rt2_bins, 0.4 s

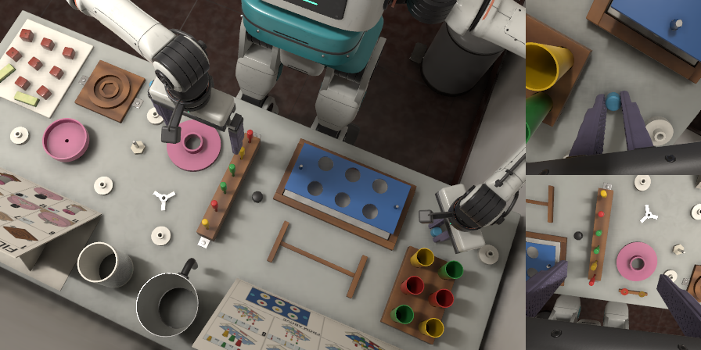R 437 -55 279, 0 0 -100, 0 -100 0, 128. L 361 463 17, 0 0 -100, -80 -60 0, 21. Base. Camera 718 198 1185, -26 -12 -96, -40 92 -1

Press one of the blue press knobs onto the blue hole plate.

0 123 119 122 128 128 117 80 127 128 138 128 128 130 254 128 128 128
